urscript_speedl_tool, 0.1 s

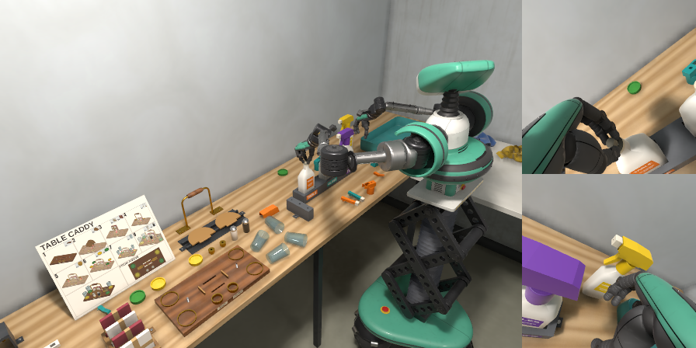R 474 898 1800, 0 100 0, -40 0 92, 55, tips 14 11 124, 23 82 126, 6 82 125, -10 40 66, -21 39 60. L 153 888 1534, 0 100 3, 67 2 -74, 6, tips 15 -36 124, 24 -56 125, 5 -58 125, -10 -43 56, -22 -41 51. Base. Camera 1100, -4 52 85, 100 7 0

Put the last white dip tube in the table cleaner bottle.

speedl(in_tool([0.000, 0.000, 0.000, 0.00, 0.00, 0.00]), a=5) # right
rq_move(107) # right
set_thumb([0.000, 0.000, 0.000]) # right
set_index([0.000, 0.000, 0.000]) # right
set_middle([0.000, 0.000, 0.000]) # right
set_ring([0.000, 0.000, 0.000]) # right
set_little([0.000, 0.000, 0.000]) # right
speedl(in_tool([0.000, 0.000, 0.000, 0.00, 0.00, 0.00]), a=5) # left
rq_move(255) # left
set_thumb([0.000, 0.000, 0.000]) # left
set_index([0.000, 0.000, 0.000]) # left
set_middle([0.000, 0.000, 0.000]) # left
set_ring([0.000, 0.000, 0.000]) # left
set_little([0.000, 0.000, 0.000]) # left
set_base([0.000, 0.000, 0.00])
